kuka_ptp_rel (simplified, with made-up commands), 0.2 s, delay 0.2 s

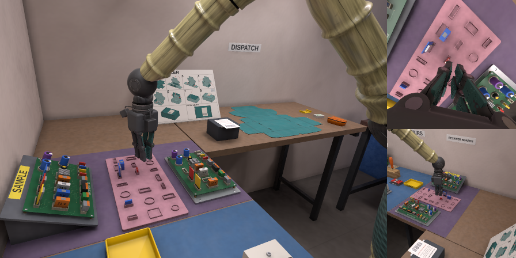R joints 138 -2 -14 96 16 -45 23, 787 -331 76, 0 0 -100, -69 -72 0, 10. Torso joints 539. Base. Camera 651 370 448, -3 -93 -37, -100 1 6

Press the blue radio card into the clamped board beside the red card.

PTP_REL {A1 -2.29, A2 -1.54, A3 -1.27, A4 -4.03, A5 2.72, A6 -2.55, A7 7.32}
